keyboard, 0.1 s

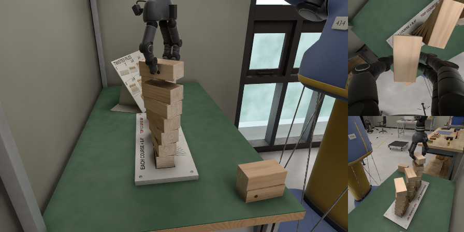R -37 136 644, 0 100 1, 52 -1 85, 55, tips 0 -39 177, 15 38 178, -15 38 178. Base. Camera 486, 0 43 90, 100 0 0

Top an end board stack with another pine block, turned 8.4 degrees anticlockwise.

> f7 x15
